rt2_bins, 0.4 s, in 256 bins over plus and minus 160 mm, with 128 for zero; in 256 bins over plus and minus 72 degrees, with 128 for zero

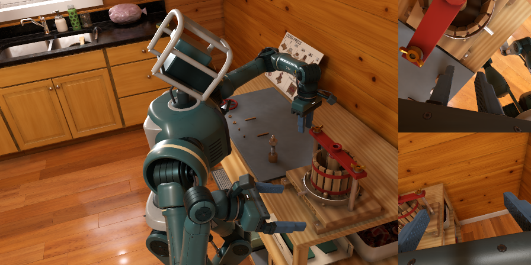R 353 -330 438, 87 39 -31, 41 -91 0, 110. L 402 196 309, 0 0 -100, -60 -80 0, 32. Base. Camera 348 -927 1047, -24 80 -55, 97 22 -10

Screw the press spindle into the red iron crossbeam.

0 128 128 128 128 128 128 0 128 128 128 128 128 128 182 127 129 147
